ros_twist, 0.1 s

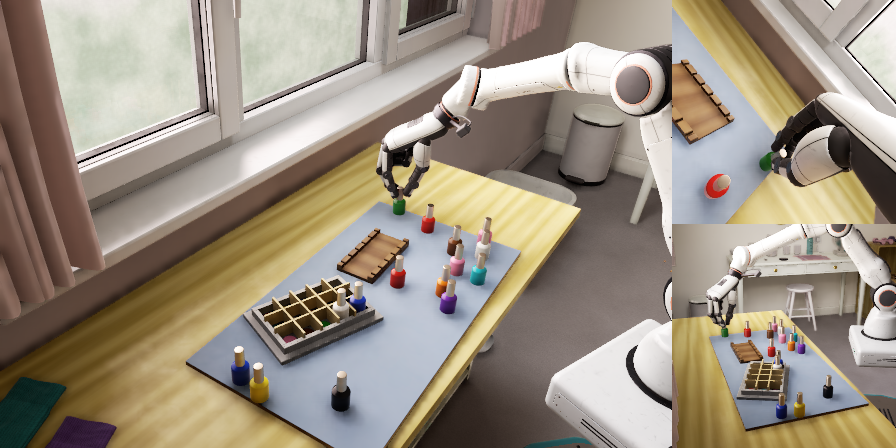R 741 76 76, 0 1 -100, 70 71 0, 6, tips 21 52 177, 34 80 179, 9 79 178, -14 58 91, -30 56 82. Camera -210 923 782, 69 -48 -54, -55 -83 3

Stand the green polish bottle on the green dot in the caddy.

twist: {linear: {x: -0.001, y: -0.006, z: 0.011}, angular: {x: 0.00, y: 0.00, z: 0.00}}
gripper: {position: 0.000}
thumb: {thumb_x: 0.000, thumb_y: 0.000, thumb_z: 0.000}
index: {index_x: 0.003, index_y: -0.012, index_z: 0.004}
middle: {middle_x: 0.000, middle_y: -0.010, middle_z: 0.001}
ring: {ring_x: 0.000, ring_y: 0.000, ring_z: -0.025}
little: {little_x: -0.001, little_y: 0.010, little_z: -0.021}
